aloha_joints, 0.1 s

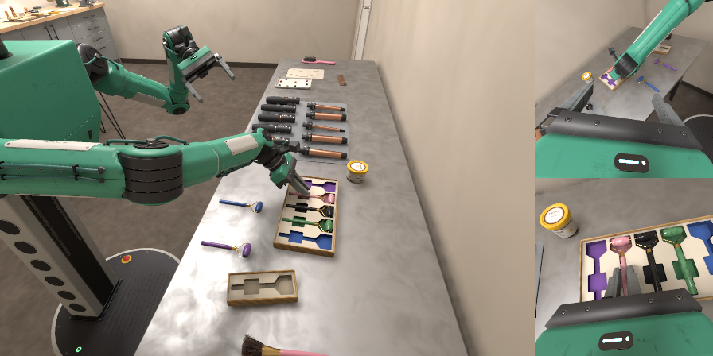R joints 87 0 -112 68 -133 66 96, 766 63 41, 69 -11 -72, -16 -99 0, 12. L joints 28 46 1 140 -107 83 -17, 488 227 302, 63 -59 -51, -78 -48 -40, 110. Torso joints 646. Camera 709 -615 630, -7 78 -63, 100 7 -2
[0.496, 0.801, 0.021, 2.442, -1.867, 1.457, -0.302, 1.00, 1.513, -0.008, -1.947, 1.179, -2.315, 1.147, 1.677, 0.11, 0.646]

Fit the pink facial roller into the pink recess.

[0.491, 0.800, 0.023, 2.444, -1.868, 1.455, -0.304, 1.00, 1.573, 0.010, -1.913, 1.227, -2.270, 1.192, 1.649, 0.37, 0.647]
